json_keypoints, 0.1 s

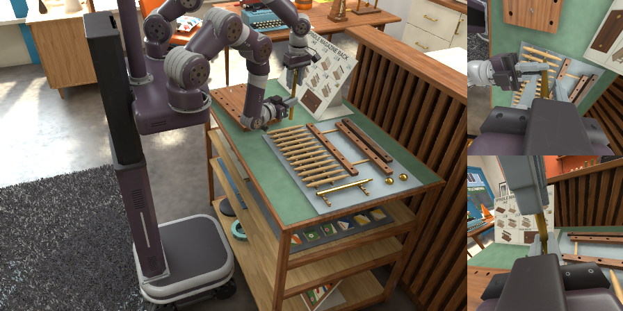R 512 -26 171, 94 34 -1, 34 -94 -1, 14. L 512 -26 244, 0 0 -100, 99 12 0, 34. Base. Camera -150 -1159 908, 27 74 -62, 94 -35 -1
{"right": {"points": [398.8, -66.8, 171.5, 505.7, -9.7, 170.7, 517.3, -41.4, 170.5]}, "left": {"points": [511.5, -27.1, 364.5, 538.9, -23.2, 244.6, 485.0, -29.8, 244.4]}, "base": [0.0, 0.0, 0.000]}

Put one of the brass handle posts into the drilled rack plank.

{"right": {"points": [398.7, -66.3, 171.7, 507.9, -15.7, 171.0, 514.8, -34.5, 170.8]}, "left": {"points": [511.3, -26.8, 363.6, 521.7, -25.0, 243.6, 501.6, -27.4, 243.6]}, "base": [-0.1, 0.1, 0.000]}
